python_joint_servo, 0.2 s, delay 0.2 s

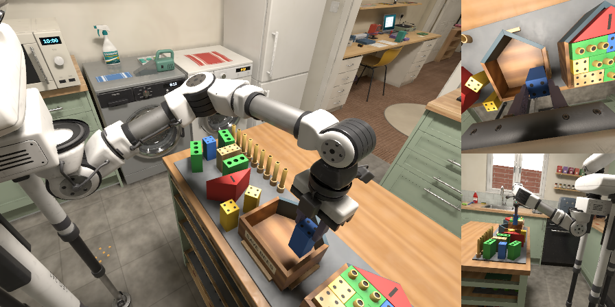R joints 2 112 86 82 68 96 95, 629 -397 174, 0 0 -100, -1 -100 0, 38. Torso joints 606. Base. Camera 316 -536 606, 45 63 -63, 83 -55 4
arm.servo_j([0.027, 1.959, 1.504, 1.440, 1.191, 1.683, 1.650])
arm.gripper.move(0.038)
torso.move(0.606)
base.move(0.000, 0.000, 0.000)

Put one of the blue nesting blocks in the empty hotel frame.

arm.servo_j([0.020, 1.898, 1.564, 1.506, 1.243, 1.599, 1.619])
arm.gripper.move(0.028)
